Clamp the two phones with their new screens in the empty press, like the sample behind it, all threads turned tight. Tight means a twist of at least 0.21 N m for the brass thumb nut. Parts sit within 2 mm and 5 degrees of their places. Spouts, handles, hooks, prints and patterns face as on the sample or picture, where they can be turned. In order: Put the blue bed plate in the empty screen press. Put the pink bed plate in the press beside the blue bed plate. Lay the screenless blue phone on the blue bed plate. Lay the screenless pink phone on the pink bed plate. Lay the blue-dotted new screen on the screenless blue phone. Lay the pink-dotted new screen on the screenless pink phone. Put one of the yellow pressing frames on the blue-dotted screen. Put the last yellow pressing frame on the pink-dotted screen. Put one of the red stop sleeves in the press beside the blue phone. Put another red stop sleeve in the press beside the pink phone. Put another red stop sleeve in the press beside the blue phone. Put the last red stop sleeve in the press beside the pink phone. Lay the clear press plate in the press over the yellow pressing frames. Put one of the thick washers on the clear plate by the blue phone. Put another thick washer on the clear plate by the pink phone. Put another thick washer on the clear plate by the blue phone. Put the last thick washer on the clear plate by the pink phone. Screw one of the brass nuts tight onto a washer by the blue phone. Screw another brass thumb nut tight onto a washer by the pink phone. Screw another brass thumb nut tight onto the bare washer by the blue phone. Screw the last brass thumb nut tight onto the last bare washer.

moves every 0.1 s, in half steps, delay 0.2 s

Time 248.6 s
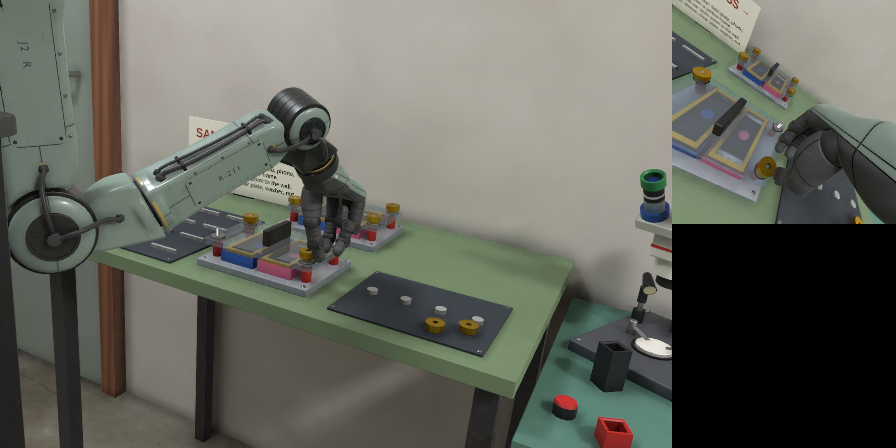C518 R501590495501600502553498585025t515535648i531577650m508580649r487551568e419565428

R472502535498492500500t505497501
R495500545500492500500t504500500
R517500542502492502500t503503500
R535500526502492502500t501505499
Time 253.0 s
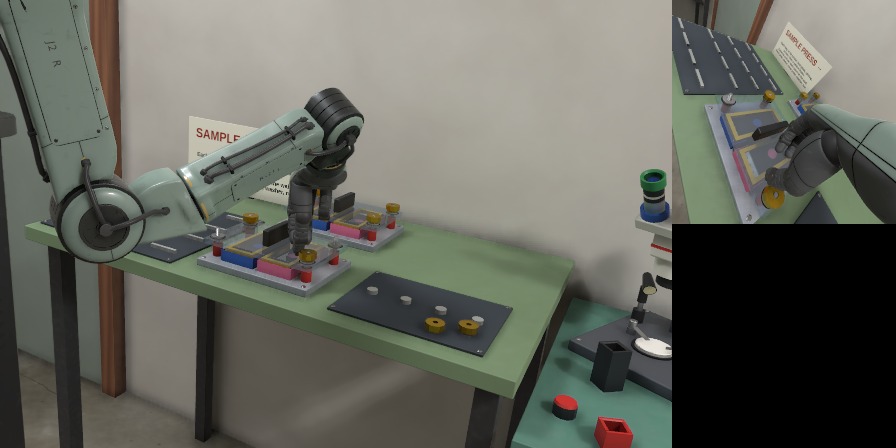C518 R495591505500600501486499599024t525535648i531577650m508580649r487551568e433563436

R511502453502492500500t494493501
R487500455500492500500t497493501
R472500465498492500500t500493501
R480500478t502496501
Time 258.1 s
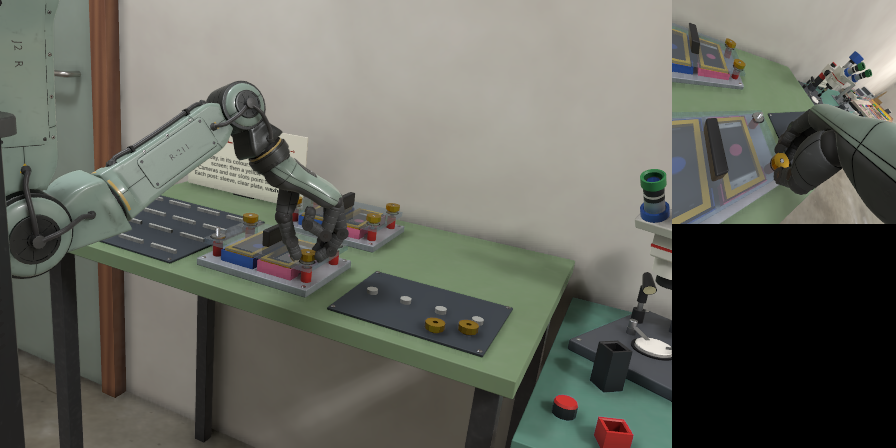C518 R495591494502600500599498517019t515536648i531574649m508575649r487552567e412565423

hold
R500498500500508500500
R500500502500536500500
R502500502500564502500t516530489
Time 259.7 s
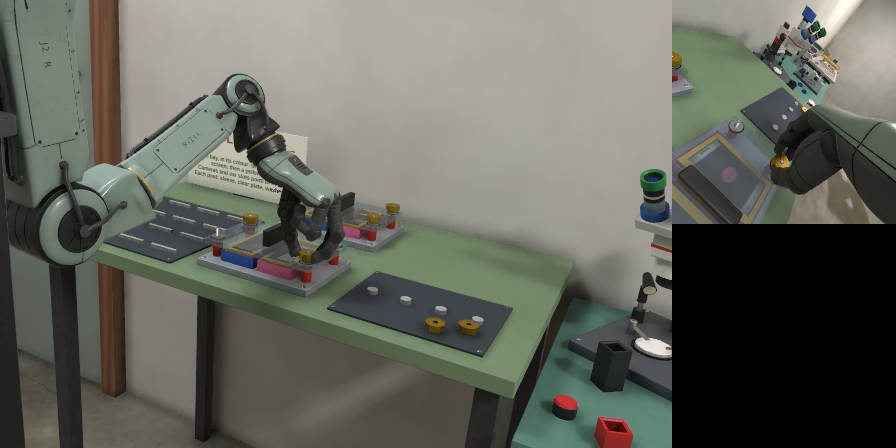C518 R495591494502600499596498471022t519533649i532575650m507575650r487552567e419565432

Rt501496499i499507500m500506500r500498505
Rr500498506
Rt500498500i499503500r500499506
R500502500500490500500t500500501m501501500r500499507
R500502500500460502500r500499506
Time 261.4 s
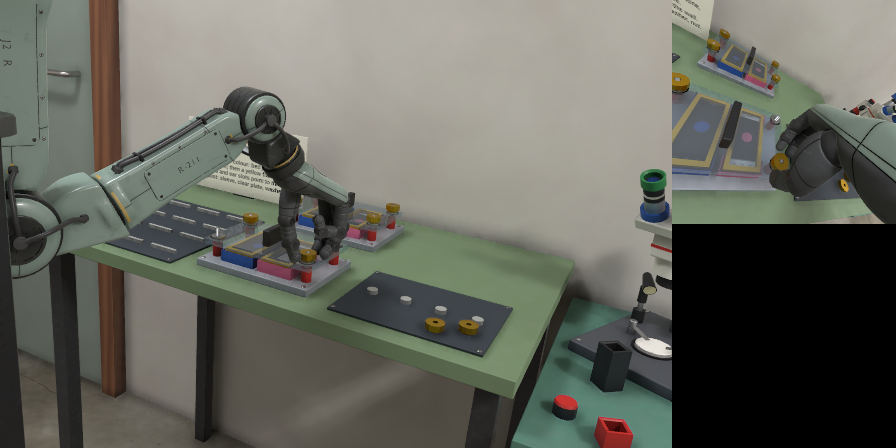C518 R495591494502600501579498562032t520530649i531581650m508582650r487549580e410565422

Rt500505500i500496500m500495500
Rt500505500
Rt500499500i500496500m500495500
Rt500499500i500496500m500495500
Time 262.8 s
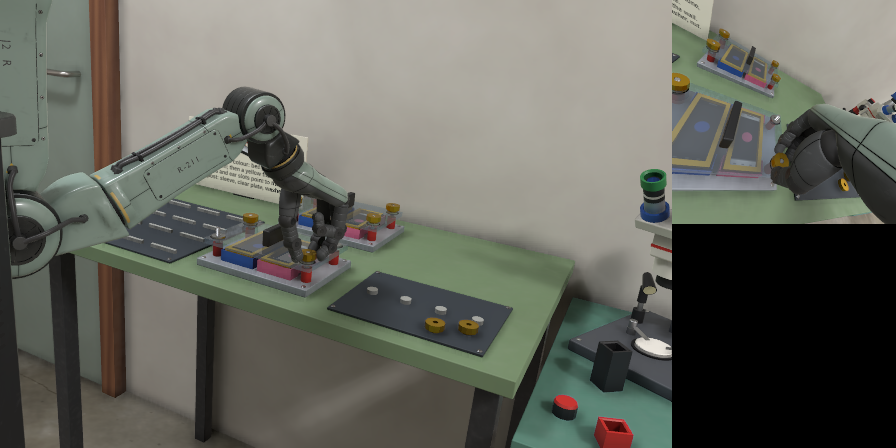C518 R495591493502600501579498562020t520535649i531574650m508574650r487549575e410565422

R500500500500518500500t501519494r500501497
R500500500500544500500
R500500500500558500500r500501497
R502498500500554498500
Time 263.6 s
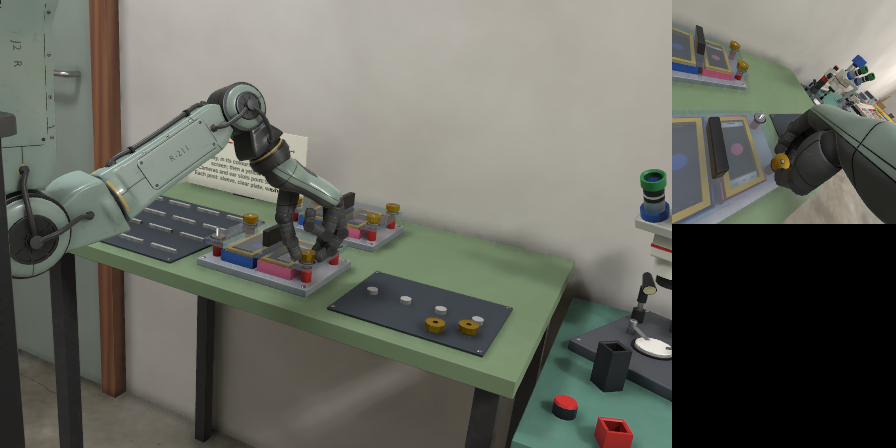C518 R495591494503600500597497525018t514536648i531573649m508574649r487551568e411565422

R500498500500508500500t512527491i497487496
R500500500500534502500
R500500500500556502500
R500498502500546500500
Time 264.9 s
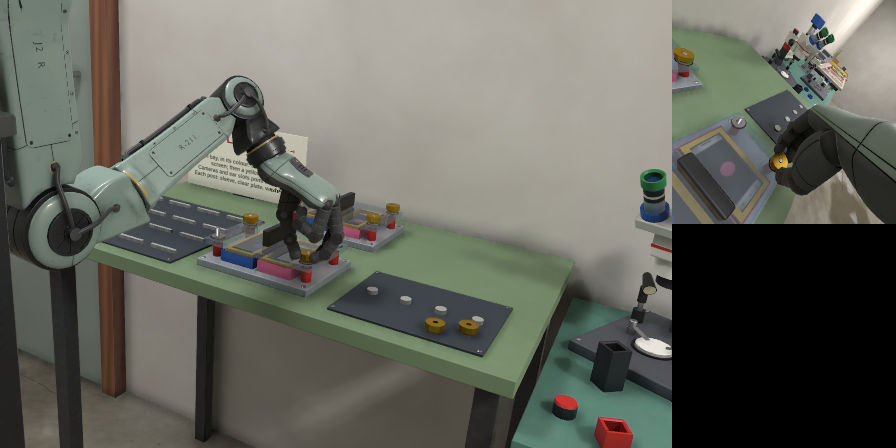C518 R495591493502600499594498467016t512537647i532574650m508570648r487551567e420565434

Rt523527490i496484494
hold
Rt513515496i498491497m500495498
Rt501501500i500499500m500499500
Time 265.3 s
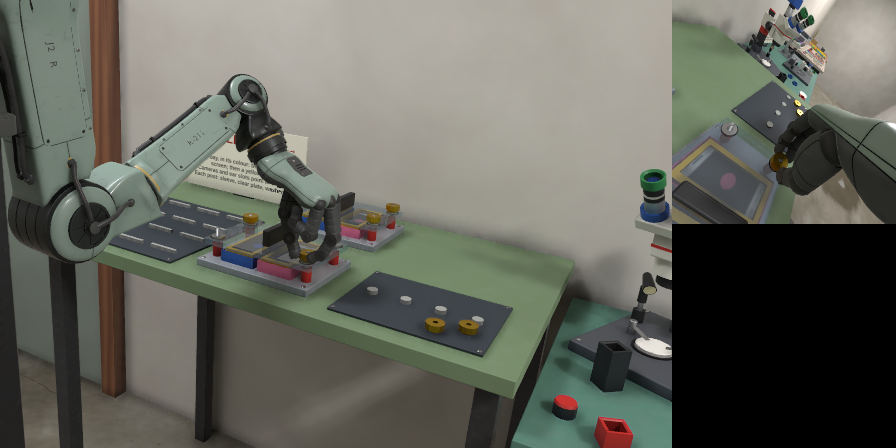C518 R495591493502600499591497459015t511538647i531574650m507570648r487551567e421565435

Rt500499500i500501500m500501500
hold
Rt502499500i500501500m500501500
Ri500501500m500501500
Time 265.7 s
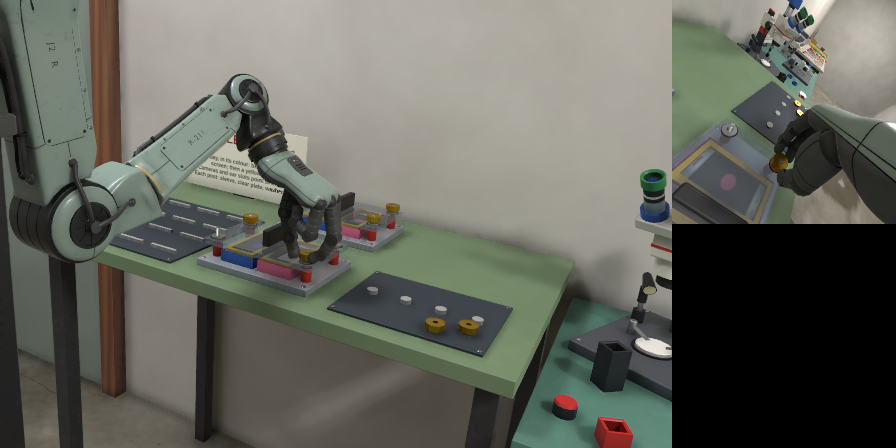C518 R495591493502600499591497458019t509536647i532575650m507572649r487551567e421565435

Rt502496500i500505500m500504500
Rt507493501i499509500m501510500r500498505
Rt510493501i499506500m501512500r500497508
Rt507497501m501507501r500498510
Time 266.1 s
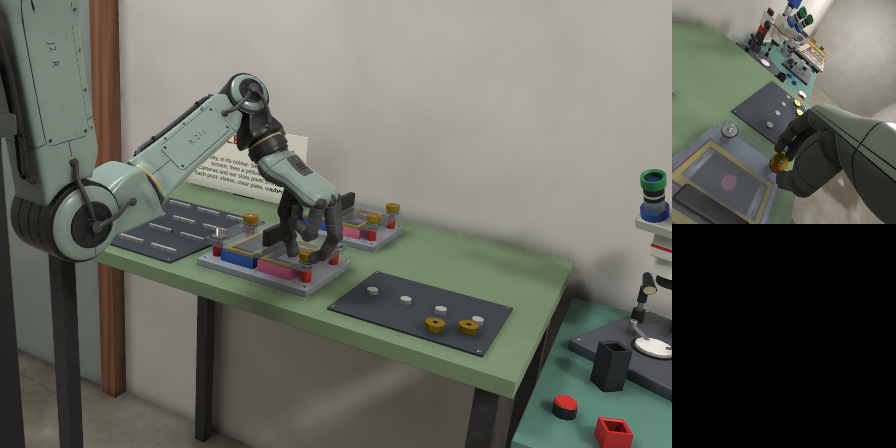C518 R495591493502600499591498458025t510533647i532578650m507575649r487551567e421565435

Rt503500501m500501501
Rt501502500r500500504
Rm500499500r500500502
Rr500500502
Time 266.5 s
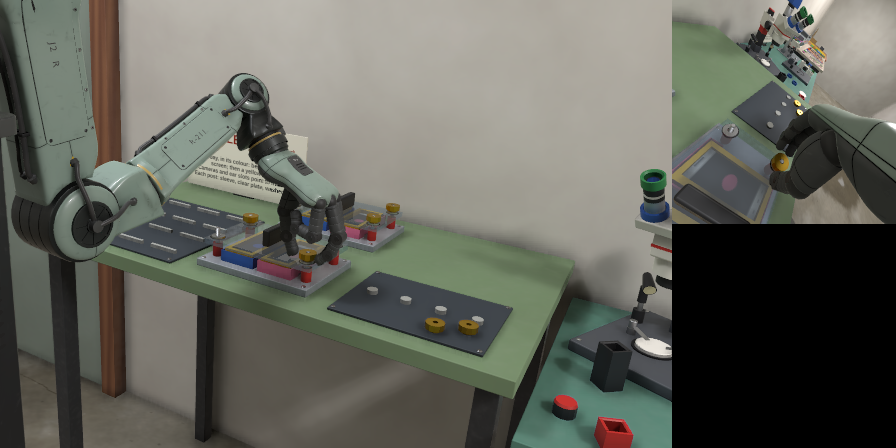C518 R495591494502600499591498458036t519528649i531583650m508583650r487549577e421565435

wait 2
R500482500
R502464500500498500500
R511460493500492500500
R522466483500482502500t500497500i500502500m500502500
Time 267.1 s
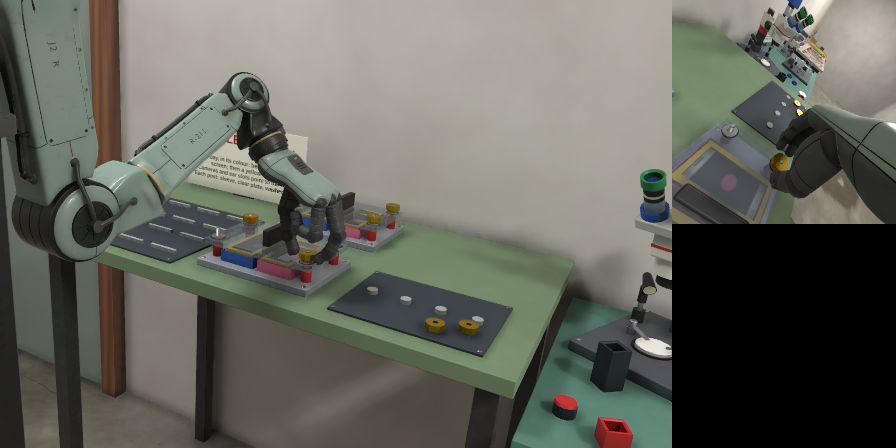C518 R495590494502600499591498458034t519530648i531583650m508583650r487549580e421565436

R534480476500474502500i500503500m500503500
R541496471500468500500
R545504471500466500500
R545508471500466498500
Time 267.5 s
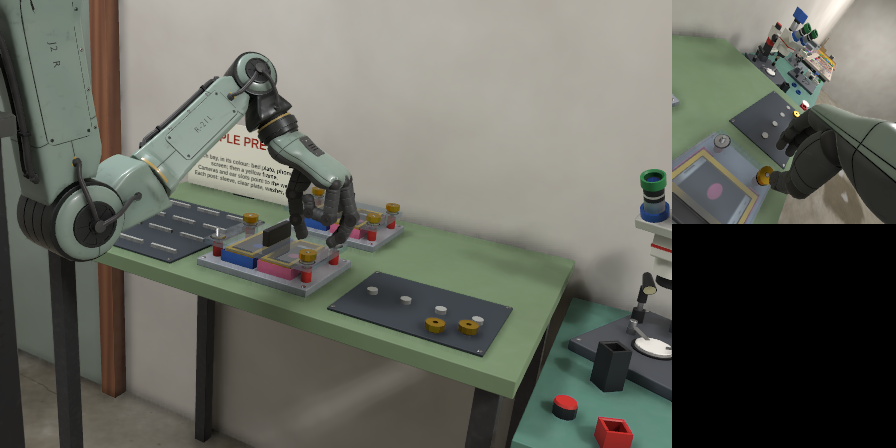C518 R500582491501600499595499470038t519528648i531585650m508584650r487549580e422565435

R543510471500466498500
R543510471502466500500
R543510471502464500500
R543512471500464498500
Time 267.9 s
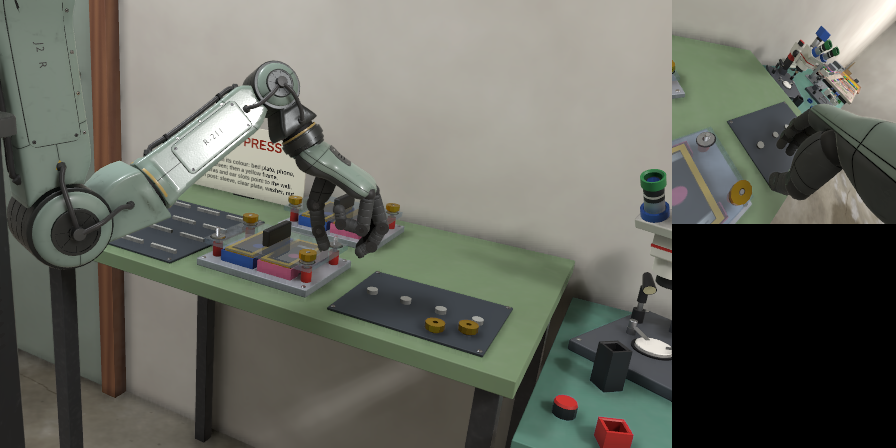C518 R510584484501600499600499496040t519527648i531586650m508586650r487549580e421565431

R543512469500466498500
R543510469502466498500
R545510471502466498500
R545512471500466500500
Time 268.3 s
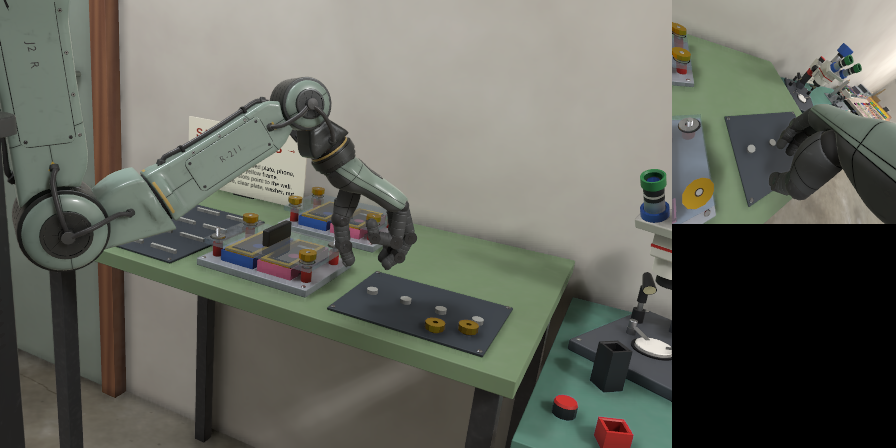C518 R520586478501600500597499523040t519527648i531586650m508586650r487549580e422565430

R543512471500466500500
R543510471500466498500
R543510471500466498500
R543512471500466500500
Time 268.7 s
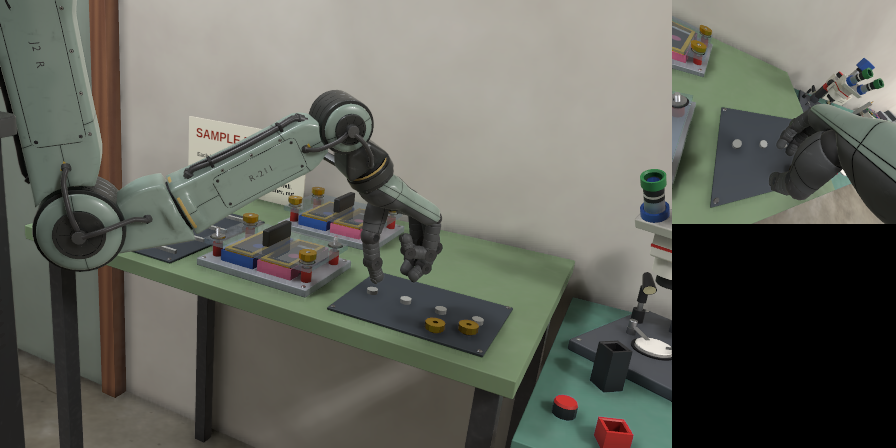C518 R531589471501600501586499552040t519527648i531586650m508586650r487549580e431564430

R543512471500466500500
R543510471500468498500
R532512478500476498500
R519512486500484500500
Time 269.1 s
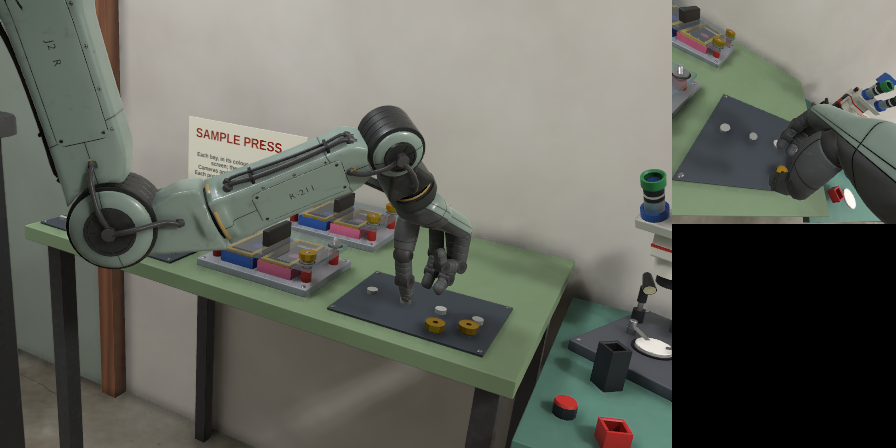C518 R541592464501600501569498572040t519527648i531586650m508586650r487549580e444561429

R509508493500492500500
R504504498
R502502498500500500500
hold
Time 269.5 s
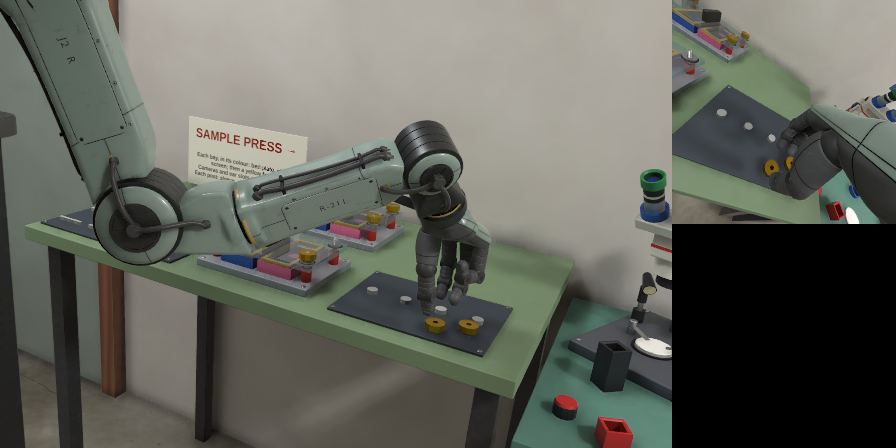C518 R545594462501600502561498579040t519527648i531586650m508586650r487549580e447560428

R500500500
hold
hold
R498504500500486500500
R498510500500470500500
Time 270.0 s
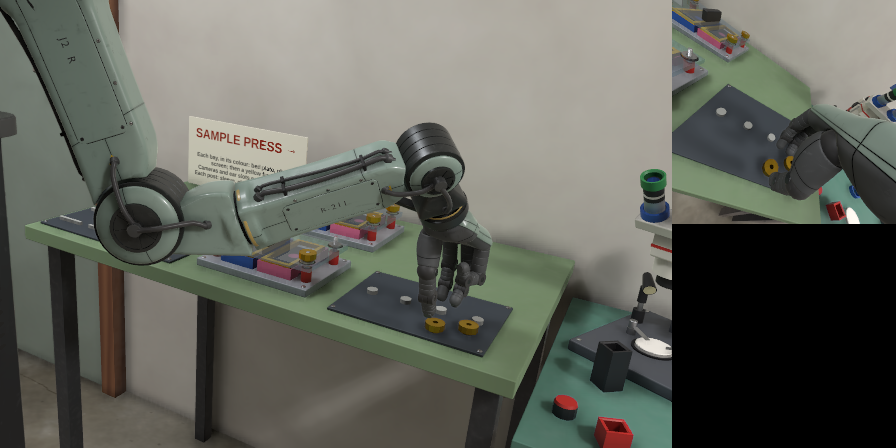C518 R545594462501600502561498579040t519527648i531586650m508586650r487549580e448560428

R500512500500466500500
R502514500500468500500
R502518498500472500500
R498524498500476500500
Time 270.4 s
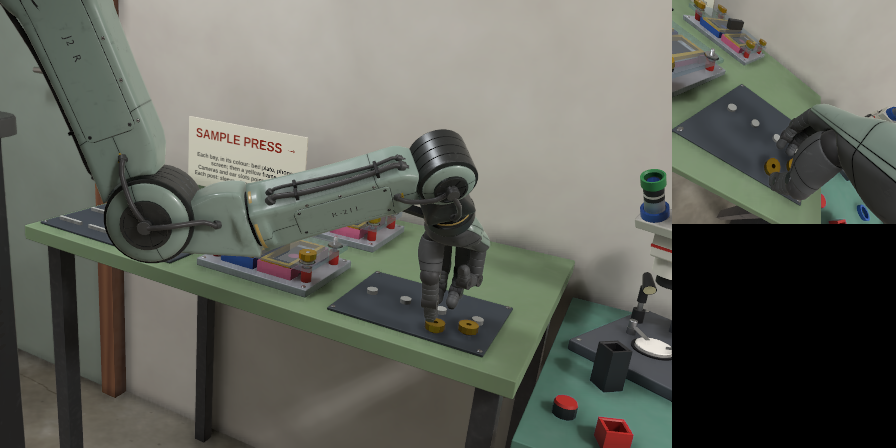C518 R545596462501600501546498589040t519527648i531586650m508586650r487549580e452559428

R498524500
R500520500500496500500
hold
R500502500
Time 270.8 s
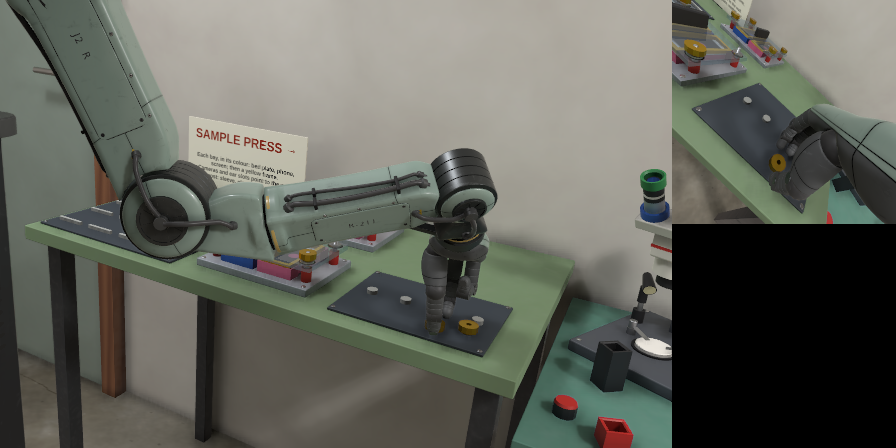C518 R545601461501600502530498595040t519527648i531586650m508586650r487549580e455557427

Rt500501500i500498500m500498500
Rt500505500i500495500m500495500
Rm500495500
Ri500495500m500495500
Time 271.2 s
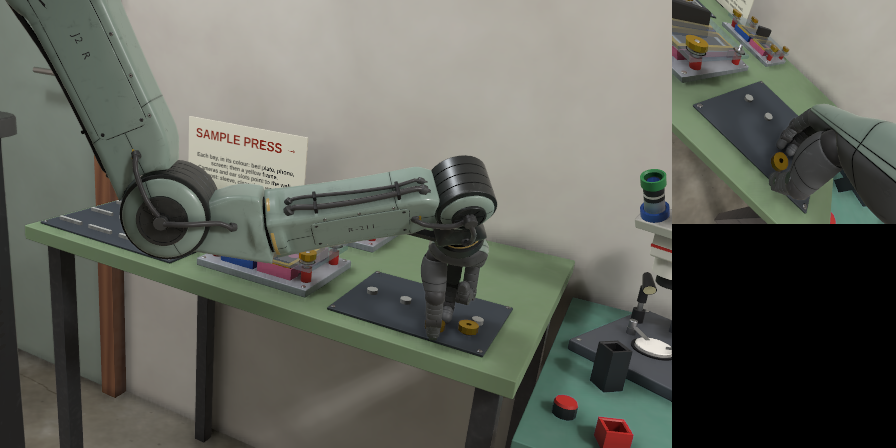C518 R545602461501600502529498596038t519527648i531585650m508585650r487549580e456557427

Rt500503500i500495500m500495500
Rt500503500i500495500m500495500
Rt500503500i500495500m500495500
Rt500503500i500495500m500495500
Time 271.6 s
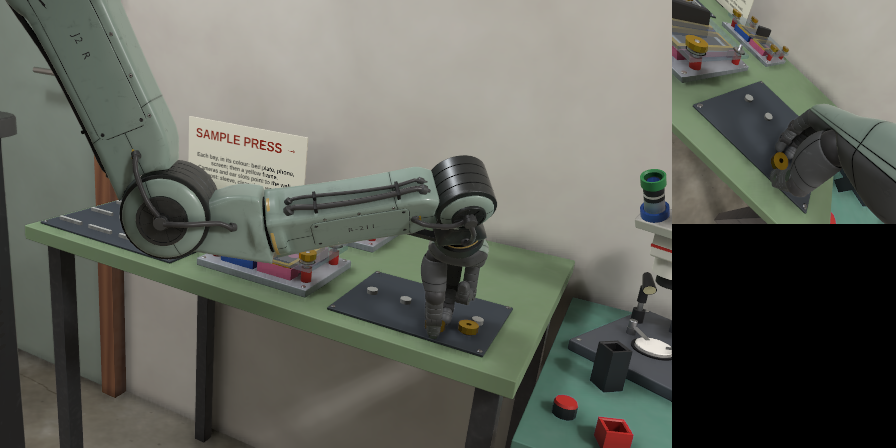C518 R545602461501600502529498596027t519532648i531578650m508578650r487549580e455557427

Rt500499500i500499500m500499500
Rt501505499i499498499m500498499r500500499
Rt501510498i499497499m500497498r500500496
Rt501513496i499495498m500495497
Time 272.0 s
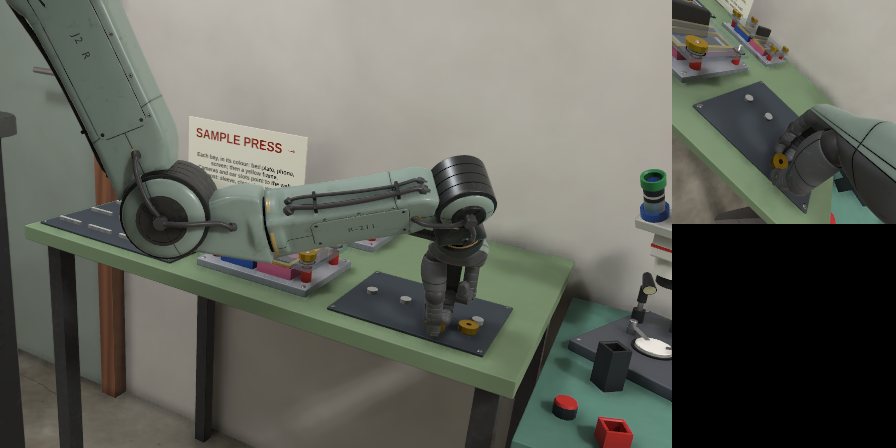C518 R545602461501600502529498596023t519532649i531575650m508575650r487549580e455557427

Rt501512497m500495498r500500496
Rt501512497i499493498m500494498r500500497
Rr500500497
Rr500500497
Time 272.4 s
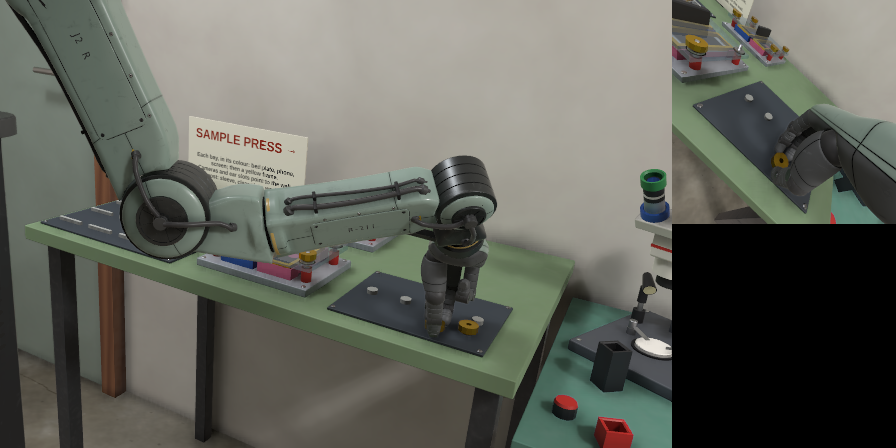C518 R545602461501600502529498596020t519535648i531575650m508575650r487549575e455557427

Rr500501497
R500496500
R500486500r500501497
R500472500
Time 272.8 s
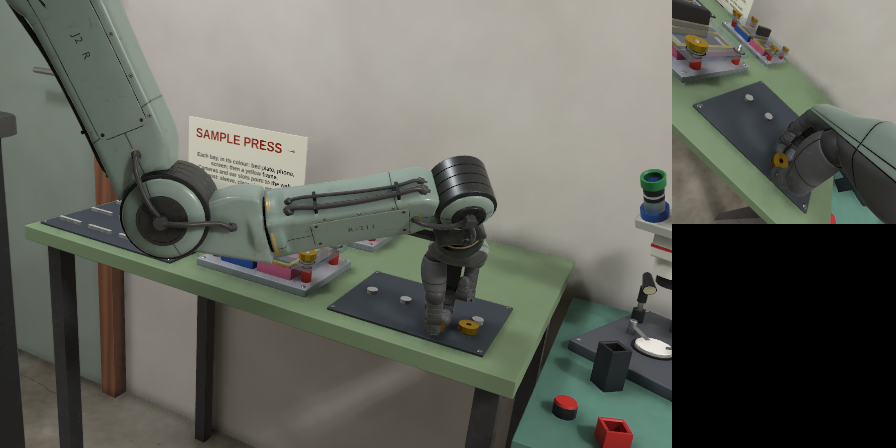C518 R545602461501600502529498596020t519535648i531575650m508574650r487549571e455557427

R496466502
R490466505500498500500r500501498
R481468512500494500500
R468470520500490502500
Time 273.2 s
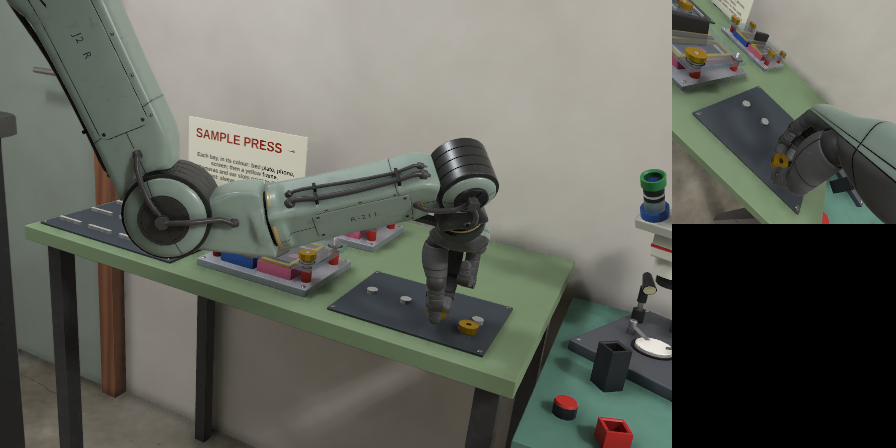C518 R545596462501600502529498596020t519535648i531575650m508574650r487550569e456557427

R447476532500486502500
R430480544500482500500
R419480549500478500500
R417480551500476502500
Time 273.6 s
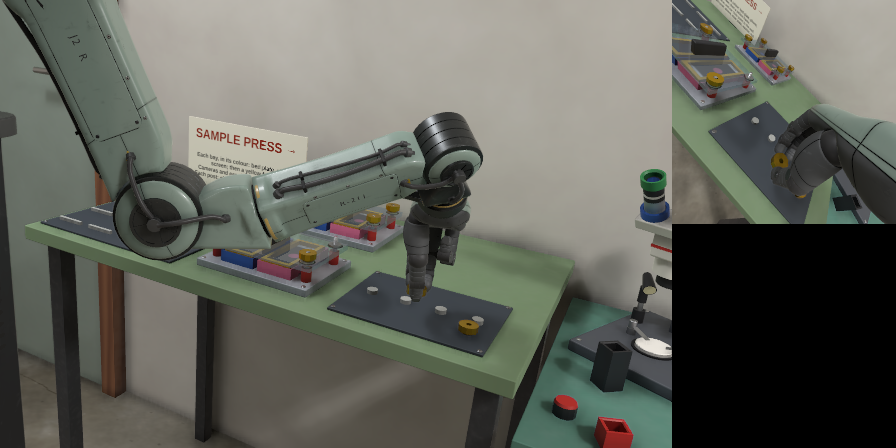C518 R535590467501600502521498598020t519535648i531575650m508574650r487551567e453558429

R415480552500476502500
R415482552500476502500
R415482552500474502500
R415484552500474502500
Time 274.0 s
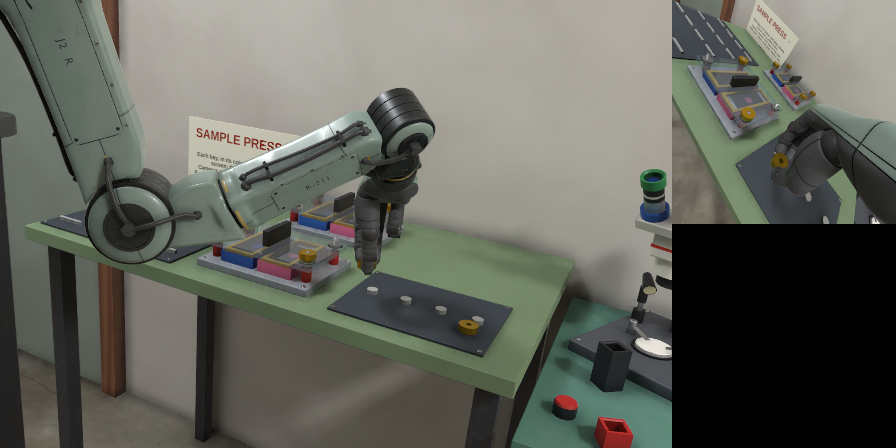C518 R514585480501600501500499600020t519535648i531575650m508574650r487551567e441562432

R413486554502476502500
R413488554502476502500
R415490552500476502500
R415492553500476502500
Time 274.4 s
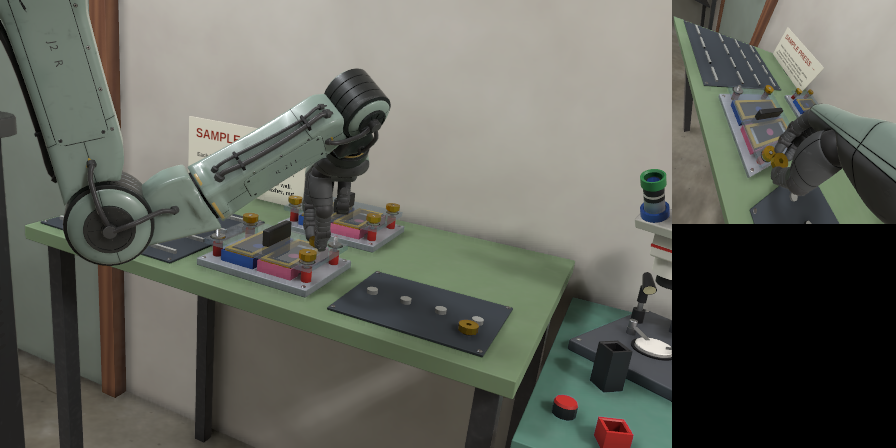C518 R494582491501600502481499598020t519535648i531575650m508574650r487551567e433563433

R413494554502476502500
R413496554502476502500
R413500554502476502500
R415506553502476502500
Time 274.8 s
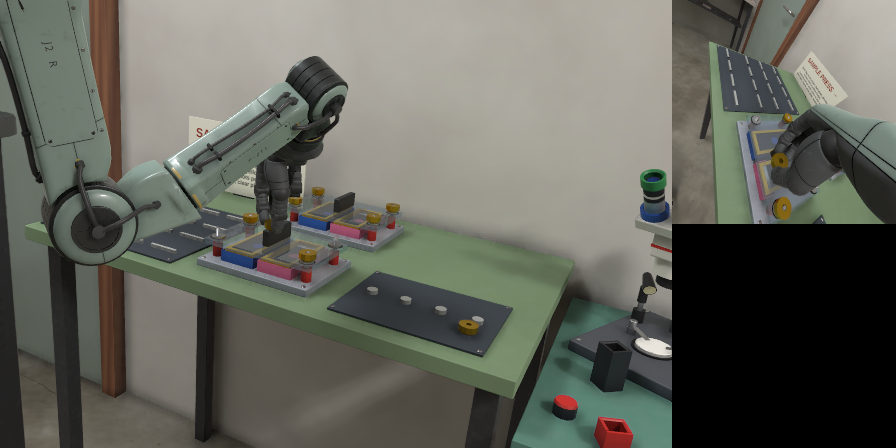C518 R477581501501600501466499594020t519535648i531575650m508574650r487551567e429564434

R423512549502478502500
R434518541502482502500
R457520527502488502500
R479518514502494502500
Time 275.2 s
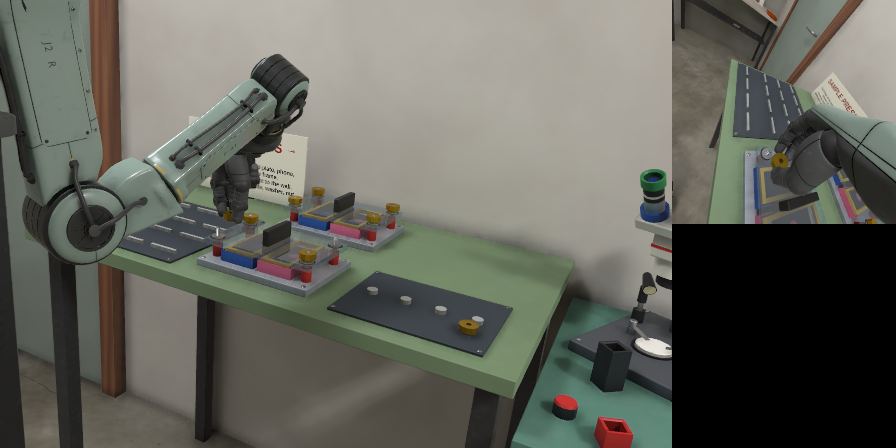C518 R459582512500600501450499587020t519535648i531575650m508574650r487551567e424565434

R492512505
R498506502500498500500
hold
hold
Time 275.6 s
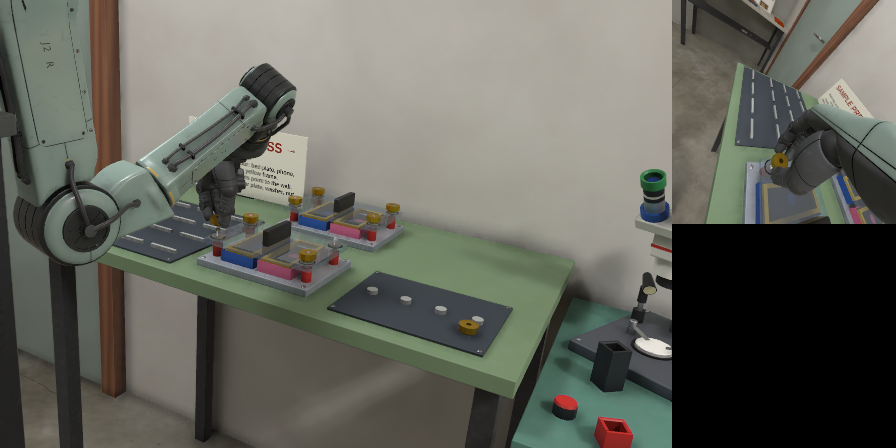C518 R455586514500600502446498584020t519535648i531575650m508574650r487551567e422565433

hold
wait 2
R500502502
R500504502
R498508500
